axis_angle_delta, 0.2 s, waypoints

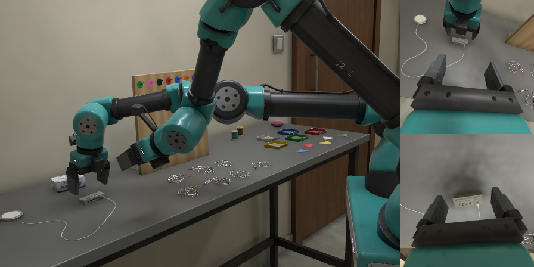R 859 16 48, 21 -9 -97, -39 -92 1, 90. L 679 67 145, 81 -34 -47, -39 -92 0, 80. Camera 225 1024 435, 28 -94 -22, -96 -27 -4

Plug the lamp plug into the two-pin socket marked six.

right position: -0.7 -0.4 3.4; rotation: 0.21 0.97 -0.14 0.1
left position: 0.0 0.0 0.0
